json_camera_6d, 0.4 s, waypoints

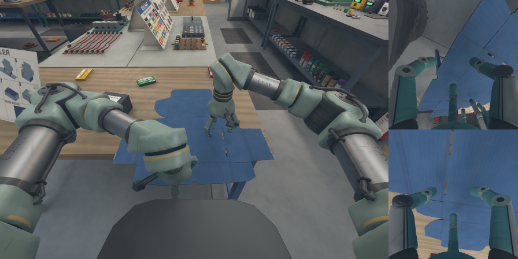R 94 -8 628, 2 65 76, -95 -23 22, 73, tips 0 -44 147, 39 22 147, -38 22 146. L -53 137 493, -1 44 90, -88 -42 20, 72, tips 0 44 147, 38 -22 147, -38 -22 146. Base. Head 0 46. Camera 490, 0 -69 -72
{"right": {"position": [0.094, -0.008, 0.628], "rotation": [-0.317, 0.726, -0.610, -0.948, -0.225, 0.224], "gripper": 0.073, "thumb": [0.000, -0.044, 0.147], "index": [0.039, 0.022, 0.147], "middle": [-0.038, 0.022, 0.146]}, "left": {"position": [-0.053, 0.137, 0.493], "rotation": [-0.466, 0.790, -0.399, -0.885, -0.423, 0.195], "gripper": 0.072, "thumb": [0.000, 0.044, 0.147], "index": [0.038, -0.022, 0.147], "middle": [-0.038, -0.022, 0.146]}, "base": [0.000, 0.000, 0.000], "head": [0.001, 0.803]}

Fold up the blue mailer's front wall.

{"right": {"position": [0.072, 0.026, 0.642], "rotation": [-0.464, 0.642, -0.611, -0.886, -0.338, 0.318], "gripper": 0.073, "thumb": [0.000, -0.044, 0.147], "index": [0.039, 0.023, 0.147], "middle": [-0.038, 0.022, 0.146]}, "left": {"position": [-0.052, 0.138, 0.492], "rotation": [-0.471, 0.790, -0.392, -0.882, -0.426, 0.200], "gripper": 0.072, "thumb": [0.000, 0.044, 0.146], "index": [0.039, -0.022, 0.147], "middle": [-0.038, -0.022, 0.146]}, "base": [0.000, 0.000, 0.000], "head": [0.001, 0.803]}
